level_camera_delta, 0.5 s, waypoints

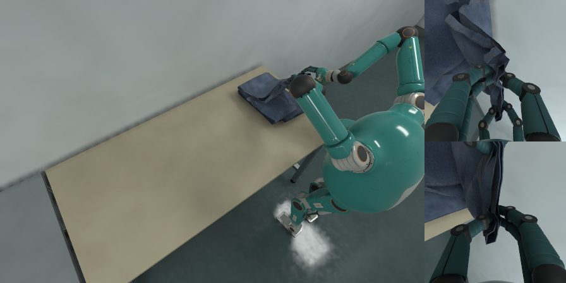R 551 929 1095, -59 50 63, -32 -87 38, 0, tips 0 -9 146, 12 7 147, -12 7 147. L 460 933 1032, -29 50 82, -17 -87 47, 1, tips 0 11 147, 12 -8 148, -12 -6 148. Base. Camera 1195, 2 83 56, 100 -3 0

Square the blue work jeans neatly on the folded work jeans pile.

R533611456496499496500t500532479i500474485m500475486 L532609456495500498499t500466478i500528485m500527485 B500500500
